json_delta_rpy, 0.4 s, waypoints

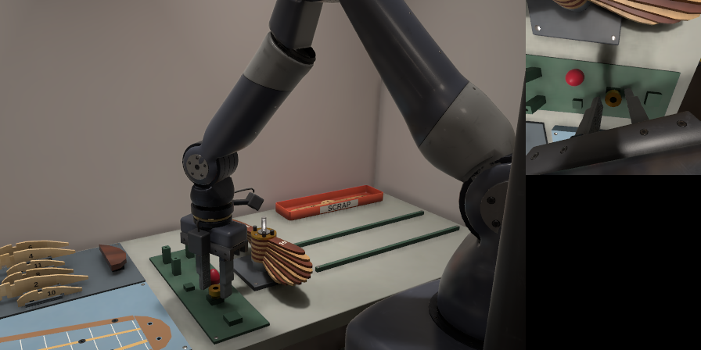R 423 234 36, 0 0 -100, -92 -40 0, 38. Base. Camera -277 539 476, 83 -47 -30, -50 -87 0

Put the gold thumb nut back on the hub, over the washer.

{"arm": {"position": {"x": 0.0, "y": 0.3, "z": 0.0}, "rotation": {"roll": 0.1, "pitch": -0.1, "yaw": 0.0}, "grip": 0.18}, "base": {"forward": -0.1, "left": 0.2, "turn_left": 0.0}}
